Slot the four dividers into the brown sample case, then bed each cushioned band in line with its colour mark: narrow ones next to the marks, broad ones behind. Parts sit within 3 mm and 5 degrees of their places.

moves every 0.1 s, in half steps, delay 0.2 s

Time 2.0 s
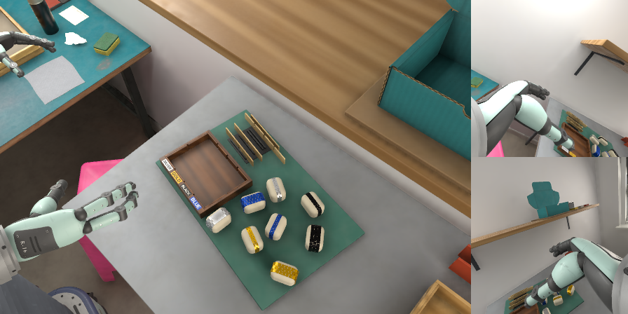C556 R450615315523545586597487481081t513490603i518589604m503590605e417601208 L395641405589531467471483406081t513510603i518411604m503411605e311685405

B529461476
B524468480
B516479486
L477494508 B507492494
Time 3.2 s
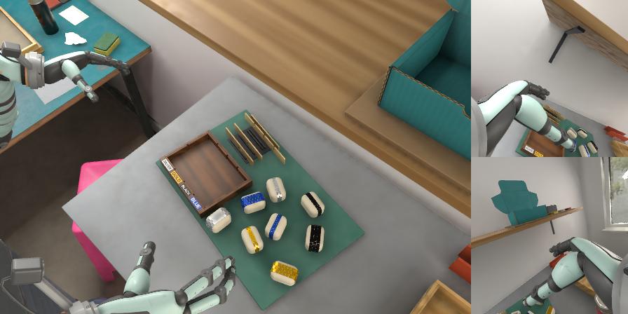C556 R481617292531545584595488471081t513490603i518589604m503590605e435601190 L435641387585532458462482409081t513510603i518411604m503411605e349685396

B505494497
B505494496
B505493496
B505493495
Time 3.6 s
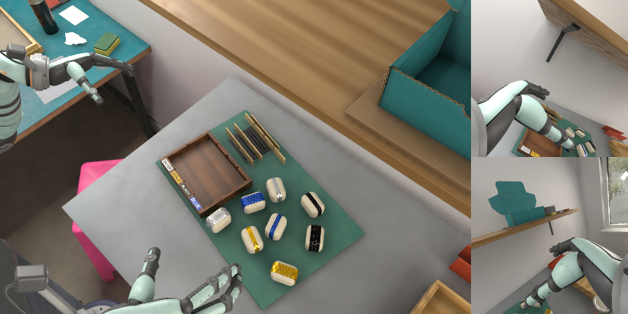C556 R482616290532545583595488470081t513490603i518589604m503590605e437601188 L437641386585532457461483410081t513510603i518411604m503411605e353685396

B506492495
B506492495
B506492495
B506492495
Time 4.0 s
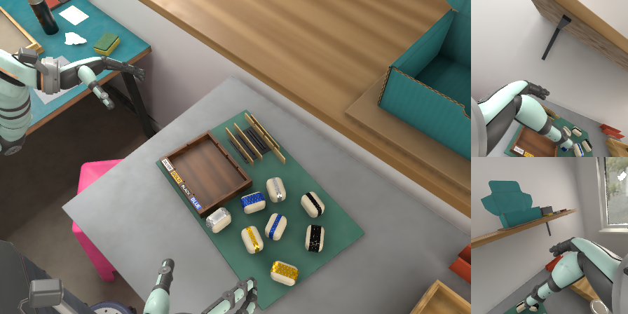C556 R487616286533545583594488469081t513490603i518589604m503590605e439601185 L444641382584532456459483410081t513510603i518411604m503411605e358685394

B507492495
B507492495
B506492494
B506491494
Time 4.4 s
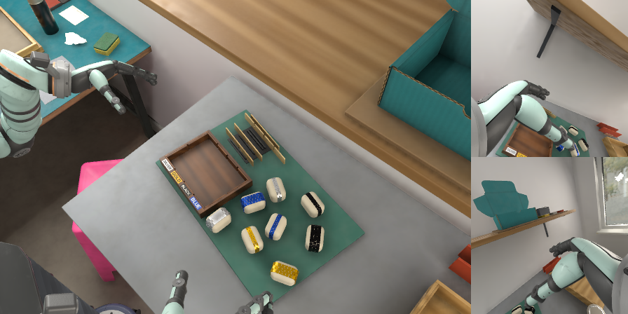C556 R491617282535545582594488467081t513490603i518589604m503590605e441601182 L449641379583532455458483411081t513510603i518411604m503411605e364685392

R496496499 B507491495
B506492495
B506493495
B506493496
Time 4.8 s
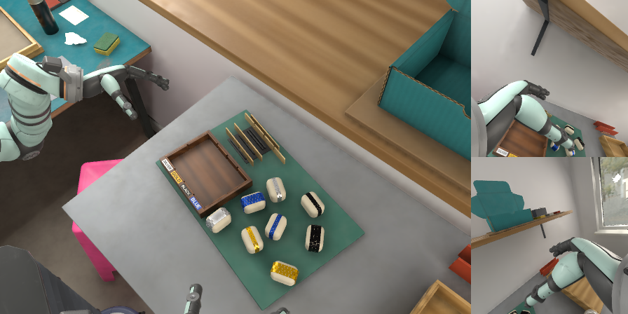C556 R495616279536545582593488466081t513490603i518589604m503590605e444601179 L454641376582532453457483412081t513510603i518411604m503411605e370685390

B505493496
B505493496
B505494496
B504495496
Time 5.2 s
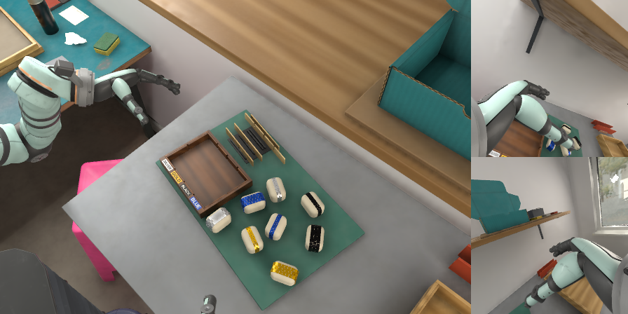C556 R499617275537545581593488465081t513490603i518589604m503590605e446601176 L460641374582532452456482412081t513510603i518411604m503411605e375685388

B504495497
B503496498
B503496498
B502497498
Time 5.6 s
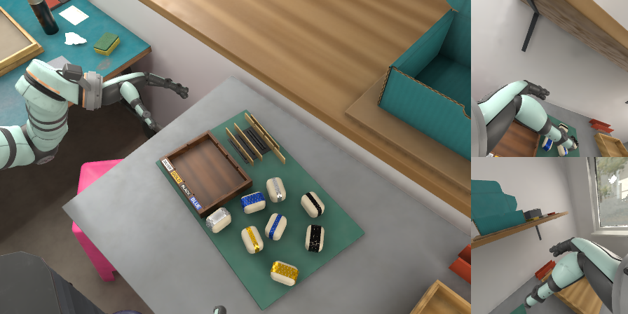C556 R502617272538545581592488463081t513490603i518589604m503590605e448601174 L464641371581532451454483413081t513510603i518411604m503411605e379685387

B502498498
hold
B501499500
hold
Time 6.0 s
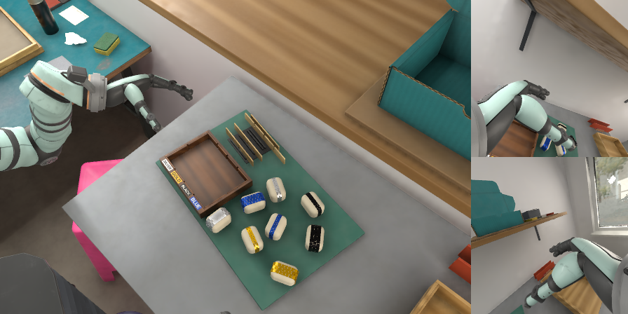C556 R503617271538545581592488463081t513490603i518589604m503590605e449601173 L466641369581532451454483413081t513510603i518411604m503411605e381685386

hold
hold
hold
hold
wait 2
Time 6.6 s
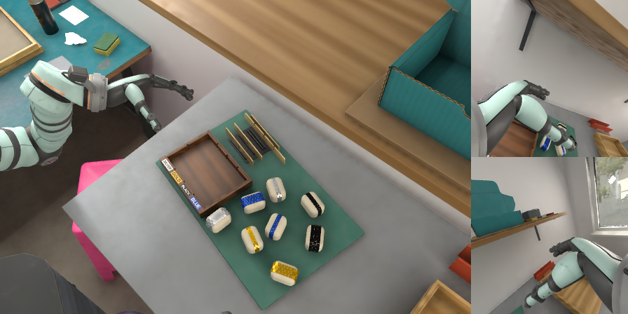C556 R503617271538545581592488463081t513490603i518589604m503590605e449601172 L466641370581532451454483413081t513510603i518411604m503411605e382685386

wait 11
L503504502503502502500t500495501i500505501m500506500
L514514505508504506500t500489501i500511501m500511500
L526528509514508511500t500489501i500513501m500512500
L535540513521510515500t500488500i500511500m500512500
L540546517524510518500t500489500i500511500m500512500
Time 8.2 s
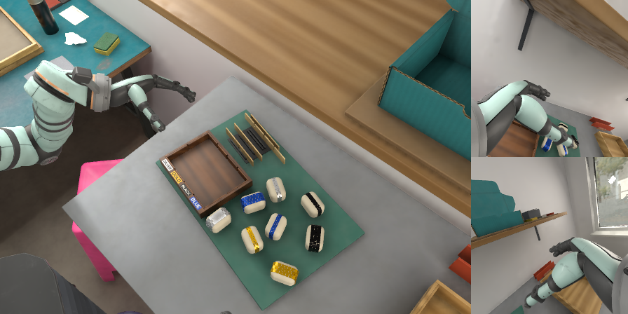C556 R503617271538545581592488463081t513490603i518589604m503590605e449601172 L467643370579535450453484413077t513506604i518417605m503416605e382685386

L543548516526512519500t500489500i500511500m500512500
L544548515527512517500t500488500i500511500m500512500
L544548515527512517500t500489500i500512500m500512500
L544548515524512518500t500490500i500513500m500512500
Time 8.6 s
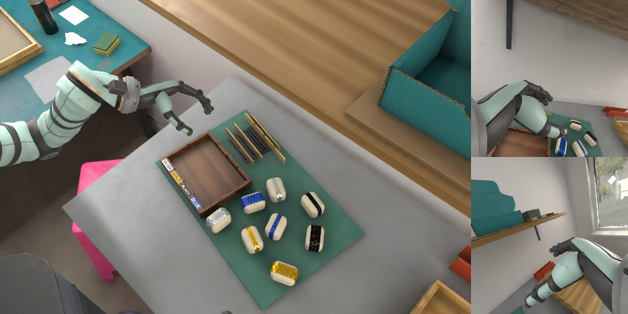C556 R503617271538545581592488463081t513490603i518589604m503590605e449601172 L475652373571551452448491415052t513493605i518429606m503429605e383682389

L543548516524512518500t500490500i500506500m500508500
L544548515526512519500t500491500i500506500m500505500
L544548515526512519500t500496500m500504500
L544550515527512517500t500500499m500501500
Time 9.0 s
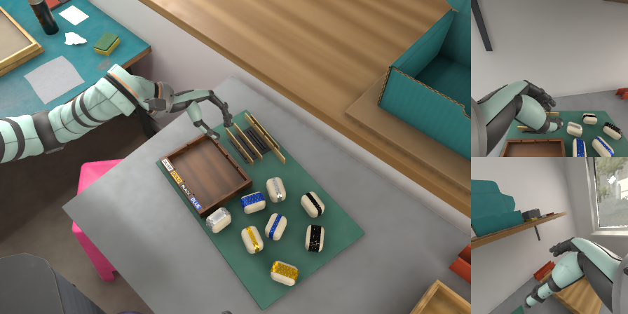C556 R503617271538545581592488463081t513490603i518589604m503590605e449601172 L486666377556571458440501420022t513480605i518445606m504444605e388679390

L544550515527512517500t500495498i500505498m500503499
L543548512526512519500t500498500i500501500m500501500
L543548512524512518500
L545550513524512518500
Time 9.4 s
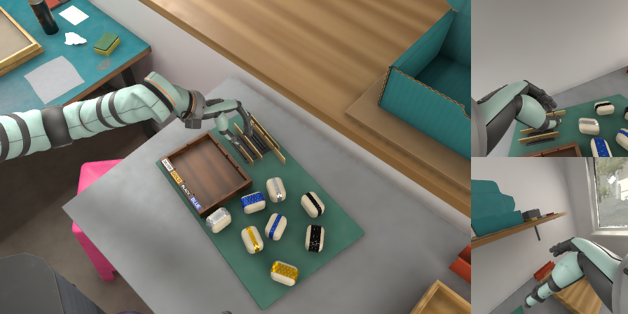C556 R503617271538545580592488463081t513490603i518589604m503590605e449601172 L496678381541586469432507427014t513475604i518449605m504447605e395675390

L545550513527512517500i500499500
L543548512527512517500
L542544511527512517500
L537536507524512518500
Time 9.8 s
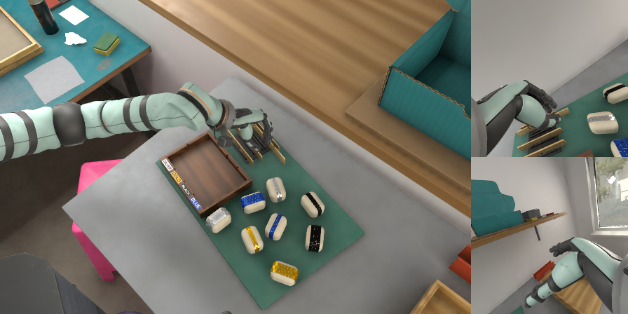C556 R503617271538545580592488463081t513490603i518589604m503590605e449601172 L506690384526595484424510436012t513473605i518448606m504448605e405670387

L531528505521510515500
L521516505517508510500
L510508503512506507500
L504502501
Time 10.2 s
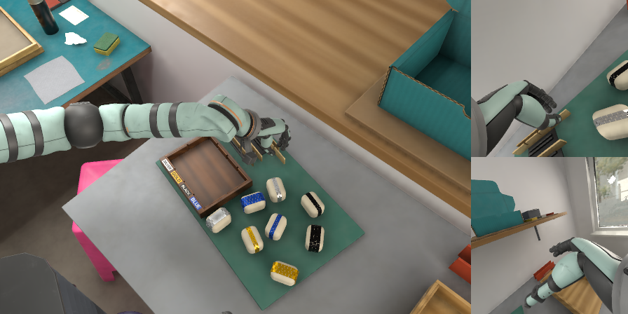C556 R503617271538545581592488463081t513490603i518589604m503590605e449601172 L514700387512599500417510445013t513474605i518448606m504448605e415664381

hold
L497496500500500500500
hold
hold
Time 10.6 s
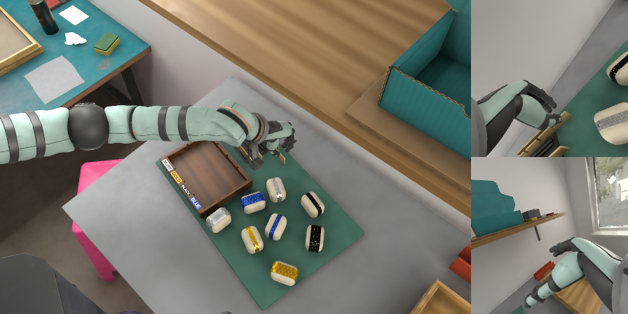C556 R503617271538545581592488463081t513490603i518589604m503590605e449601172 L516701387508600505415510448013t513474605i518448606m504448605e418662379

hold
hold
L494496501
L494494501
L494494501
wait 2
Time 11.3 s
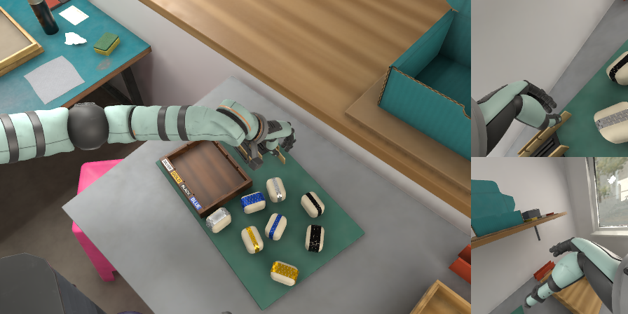C556 R503617271538545581592488463081t513490603i518589604m503590605e449601172 L516701387508600505415510448013t513474605i518448606m504448605e418662379

L497500500
L498506503
L496510505
L496514505
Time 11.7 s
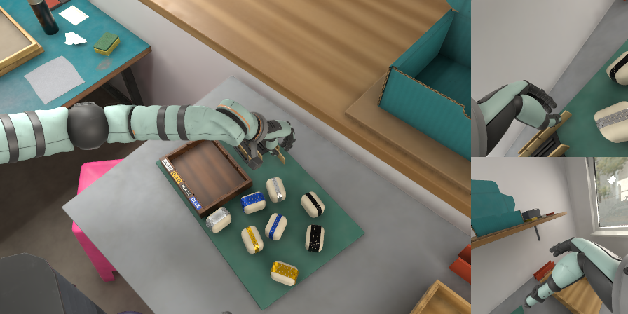C556 R503617271538545581592488463081t513490603i518589604m503590605e449601172 L516701388508600505415510448013t513474605i518448606m504448605e417662379

L498514503
L498514503
L498512503
L497508500
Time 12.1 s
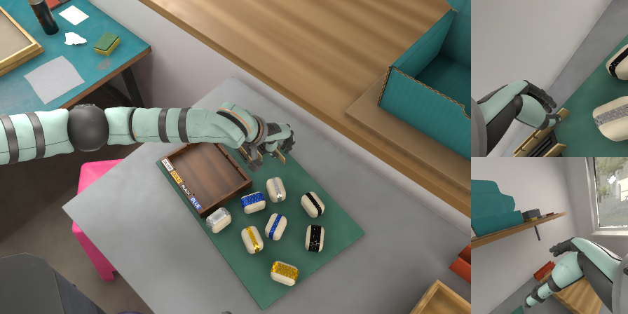C556 R503617271538545581592488463081t513490603i518589604m503590605e449601172 L516704388508600505415510448013t513474605i518448606m504448605e417663379

L497504500
L497502500
hold
hold
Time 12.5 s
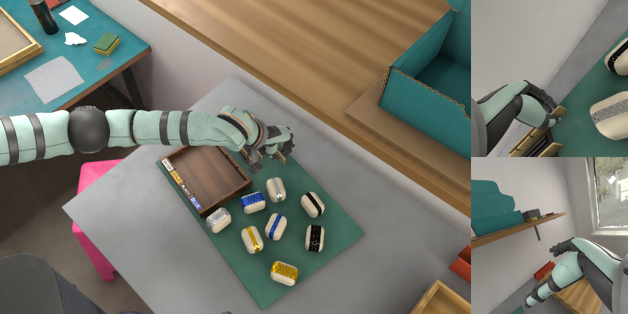C556 R503617271538545581592488463081t513490603i518589604m503590605e449601172 L516707389508600505415510448013t513474605i518448606m504448605e417664378

Lt500497500i500504500m500503500
Lt500494500i500506500m500505500
Li500506500m500506500
Lt500495500i500506500m500506500
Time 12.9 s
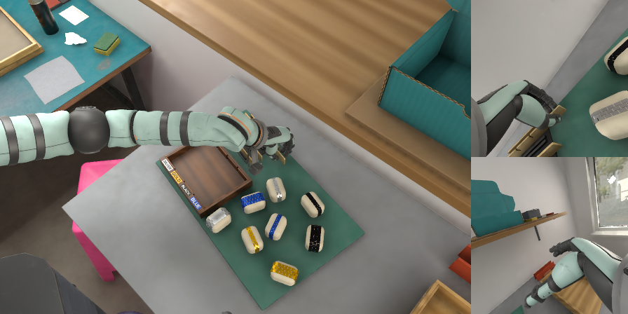C556 R503617271538545581592488463081t513490603i518589604m503590605e449601172 L516707389508600505415510448012t513473605i518448606m504449606e417664378

Lt500495500i500506500m500506500
Li500504499m500501499
Lt501493497i499505497m500502498
L497498500t501487494i499506496m500503497
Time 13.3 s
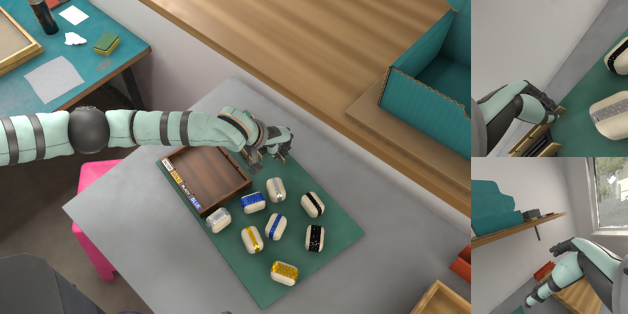C556 R503617271538545581592488463081t513490603i518589604m503590605e449601172 L516707389508600505415510448000t513468605i518455606m503455606e417664378

Lt502483493i499507496m500504498
hold
Li499510496m501505498
hold
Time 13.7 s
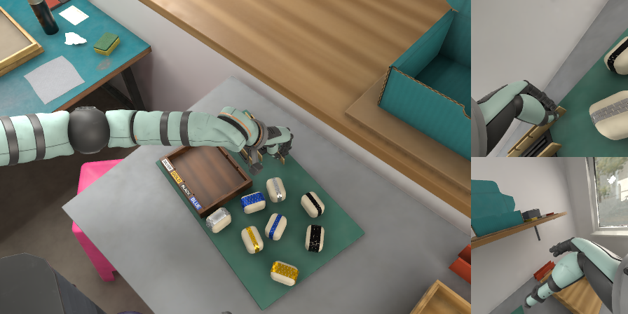C556 R503617271538545581592488463081t513490603i518589604m503590605e449601172 L516707389508600505415510448000t513466604i517456605m503455605e417664378

hold
hold
L497496500
L497492500
L497484500
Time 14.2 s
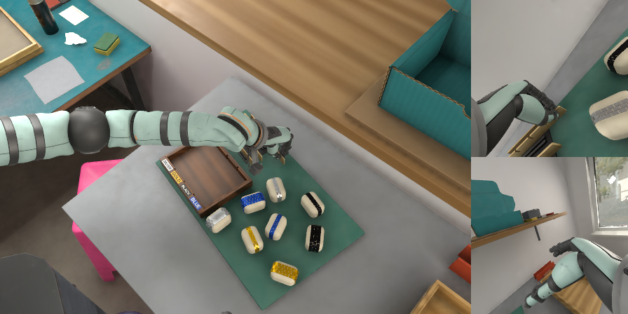C556 R503617271538545581592488463081t513490603i518589604m503590605e449601172 L516707389508600505415510448000t513466604i516456606m504456605e417664378

L497470500
L496456499
L488448496
L478450489500498500500
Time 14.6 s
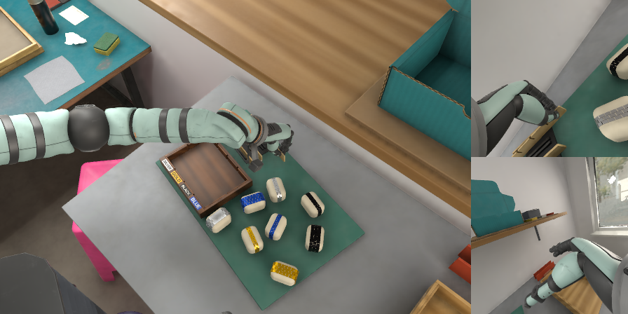C556 R503617271538545581592488463081t513490603i518589604m503590605e449601172 L516703388508600505415510448000t513466604i516456606m504456605e417663378

L459464475e475512521
L437480461500498500500
L421494452499496502500
L413500446
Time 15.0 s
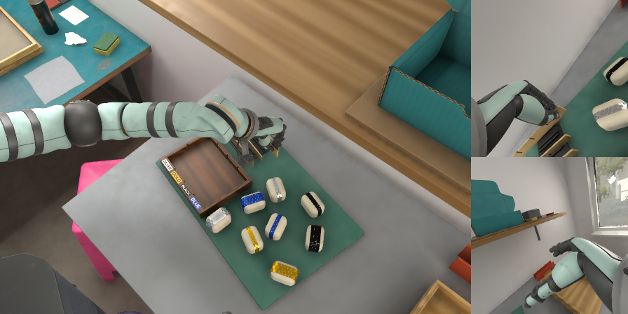C556 R503617271538545581592488463081t513490603i518589604m503590605e449601172 L509695384509599506416510447000t513466604i516456606m504456605e414664382

L412504445499496502500
L416506448
L434512459499498502500e465534494
L451520469499498502500e472524494
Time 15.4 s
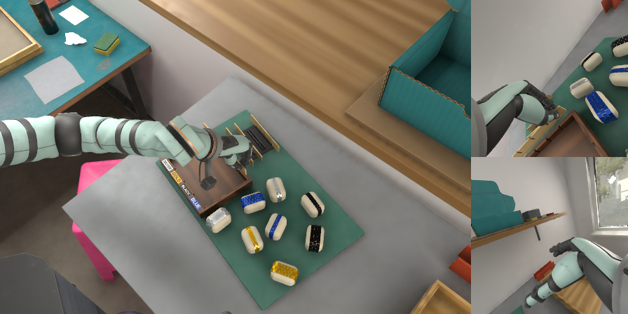C556 R503617271538545581592488463081t513490603i518589604m503590605e449601172 L491695373509599505418510444000t513466604i516456606m504456605e403675384

L470522483
L486520492499498502500
L494514498
hold
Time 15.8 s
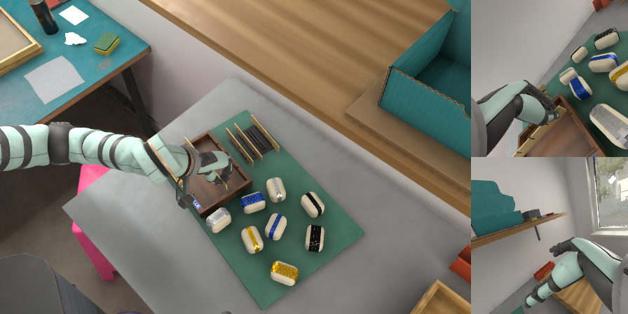C556 R503617271538545581592488463081t513490603i518589604m503590605e449601172 L482699367508600505418510443000t513466604i516456606m504456605e395681383

L497500500
hold
hold
hold
hold
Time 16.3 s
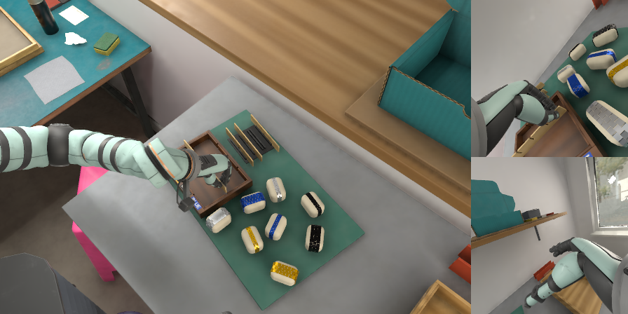C556 R503617271538545581592488463081t513490603i518589604m503590605e449601172 L482701367508600505418509443000t513466604i516456606m504456605e395682382

L499496502502502501500
L500496500
L498496499503502502500
L498496499503504502500
L500500500
L499502502t501485494
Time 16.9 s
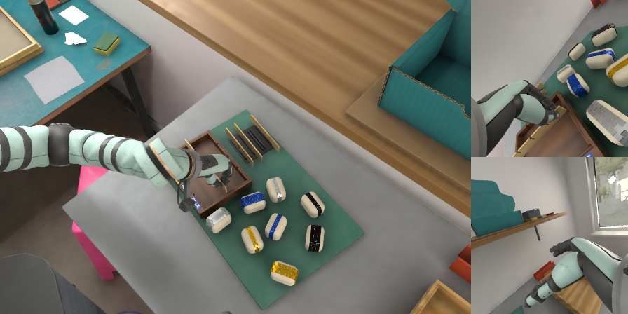C556 R503617271538545581592488463081t513490603i518589604m503590605e449601172 L482701367506600506418509444000t513466604i516456606m504456605e395681382

L497502500502500501500
hold
hold
hold
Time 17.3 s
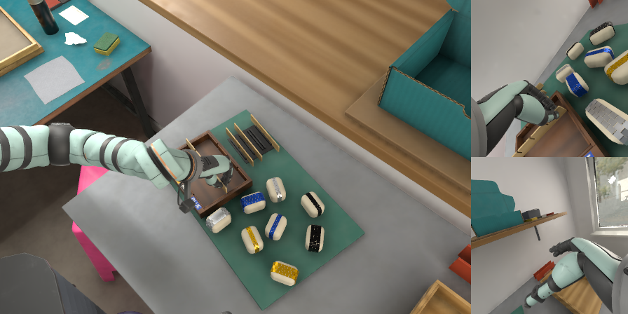C556 R503617271538545581592488463081t513490603i518589604m503590605e449601172 L482702367506600507417509445000t513466604i516456606m504456605e396681383

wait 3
L497498500
hold
L497500500
L497502500500500497500
L497504500
L497506500
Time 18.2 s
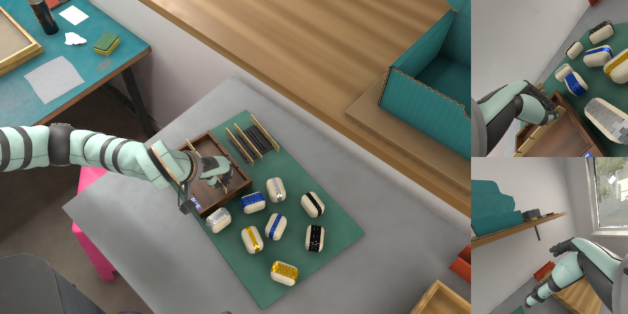C556 R503617271538545581592488463081t513490603i518589604m503590605e449601172 L482702367506600507417509445000t512466604i516456606m504456605e396681382

L497506500
L497504500
hold
hold
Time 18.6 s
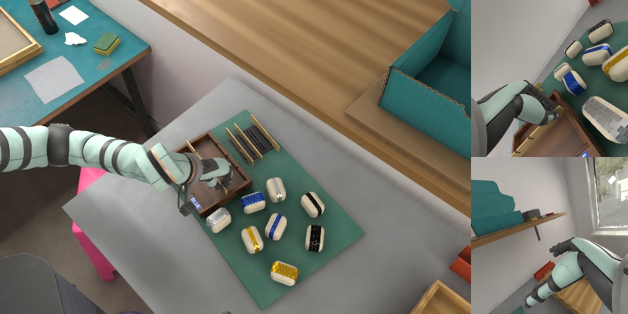C556 R503617271538545581592488463081t513490603i518589604m503590605e449601172 L482704367507600507417510445000t512466604i516456606m504456605e395682382

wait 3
Lt500493498i500506498m500503499
Lt500499500i500501500m500501500
Lt500501500i500499500m500499500
Lt500501500i500498500m500498500
Lt500502499i500498499m500497499
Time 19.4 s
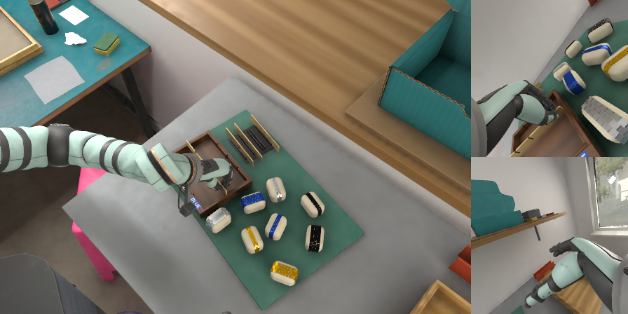C556 R503617271538545581592488463081t513490603i518589604m503590605e449601172 L482704367506600507417509445000t512467605i516455606m504455605e395682382

Lt500502500i500497500m500497500
Lt500502500
Lt500501500i500497500
Li501498500
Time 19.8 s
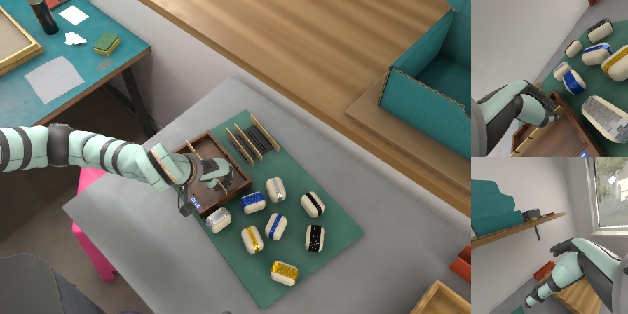C556 R503617271538545581592488463081t513490603i518589604m503590605e449601172 L482704367506600507417509445003t512469604i516453605m504453605e395682382

L497494500i501499500
L496488502i501500500m499499500
L494482505499500502500
L487480515496498505500t500496500i500506500m499505500
L479484529494498508500m500505500
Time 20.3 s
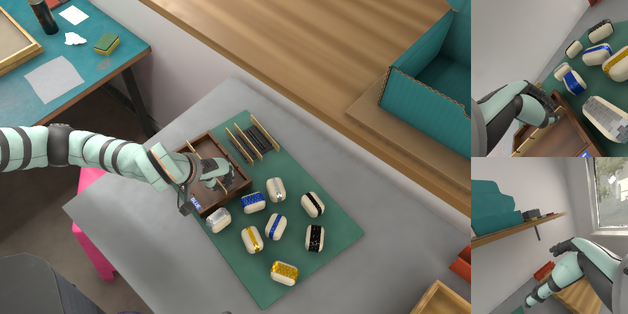C556 R503617271538545581592488463081t513490603i518589604m503590605e449601172 L482704367506600507417509445006t512470604i517450606m504452605e395682383

L470488540491498508500t500496500i500507500m500505500e481490526
L466492547489498512500t500496500m500504500
L465496551488498513500t501498499i500504498m500501499
L466496549489498512500t501493498i500506498m500503499
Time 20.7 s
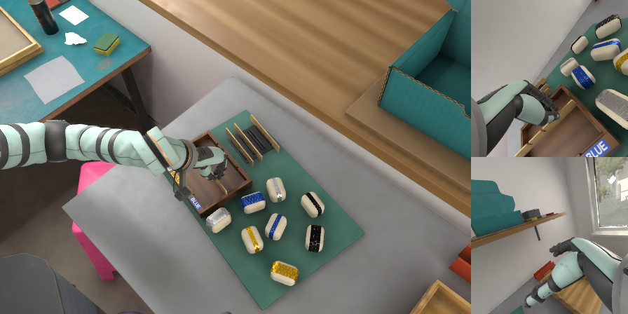C556 R503617271538545581592488463081t513490603i518589604m503590605e449601172 L478700372501600503417503444000t512467604i517456606m503456605e392681386

L470500540492498511500m500503499
L478504526494500508500t501495499i500502499m500502500
L488508516
L495514506499500502500
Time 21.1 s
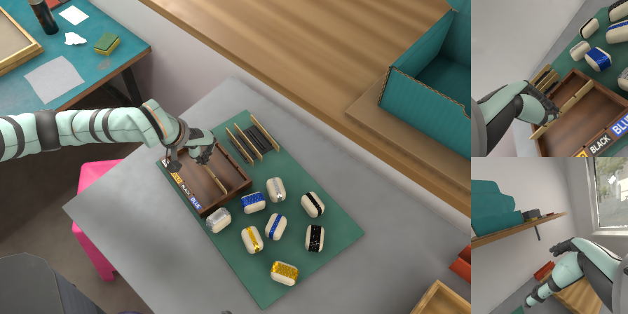C556 R503617271538545581592488463081t513490603i518589604m503590605e449601172 L471700382493600495418492443000t512466604i518459605m503458605e387679391

L496518502i500501500
L497518500t501496499i500499500
L498514499
L498512499
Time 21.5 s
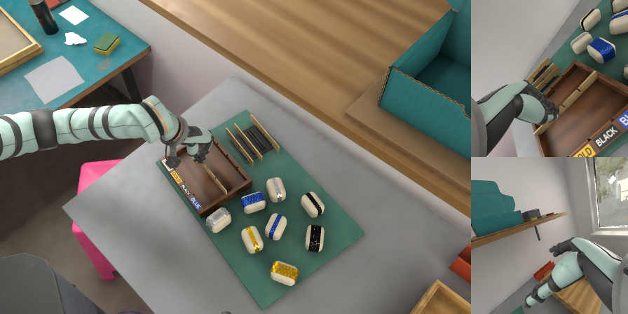C556 R503617271538545581592488463081t513490603i518589604m503590605e449601172 L469703385490599493418488444000t512467605i518460605m503459605e385679392

hold
hold
L497508500
Lt501496498
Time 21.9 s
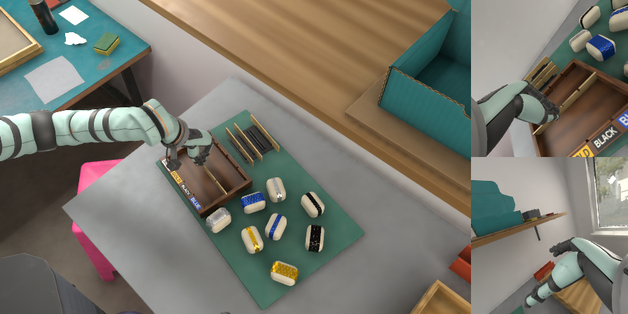C556 R503616271538545581592488463081t513490603i518589604m503590605e449601172 L469705384491599493418488443000t511467605i518461604m503460604e385679391

Li501497501
hold
Lt501494498i501498500
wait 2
L497498498t501496499i501496501m500498501
L497486498t500501499i501491502m500494501
L500468500t500506500i502486503m500490501
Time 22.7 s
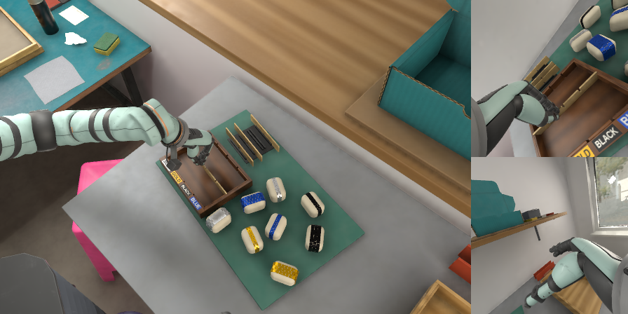C556 R503617271538545581592488463081t513490603i518589604m503590605e449601173 L469705385490599493418488443000t511467604i518462604m503460604e385680391

L505454504501500498500t500508500i501486501m500490500
L517458510502500497500i500489500
L533470522504500495500t501503500
L554488535504502491500i499498499
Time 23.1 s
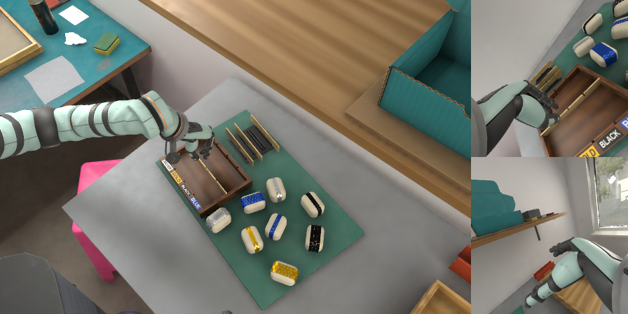C556 R503617271538545581592488463081t513490603i518589604m503590605e449601172 L470700385490599493418488443007t511471604i519452607m503451605e386678392

L570502544506504489500
L576506546508504489500
L577506547508502489500i500501500
L573508546507502488500t501499500
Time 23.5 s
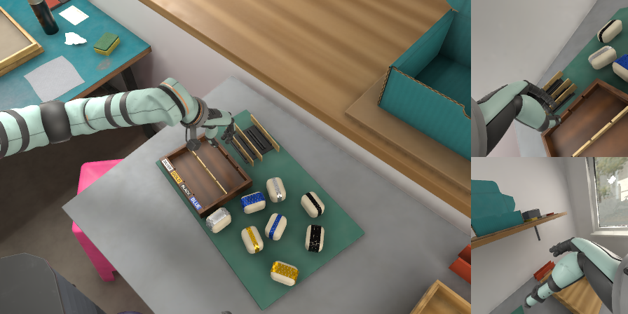C556 R503617271538545581592488463081t513490603i518589604m503590605e449601172 L482697392495600496417494444014t512474604i518447606m503448605e394673392

L570510544508504486500
L559514538508504489500
L547518530507502490500
L530514520
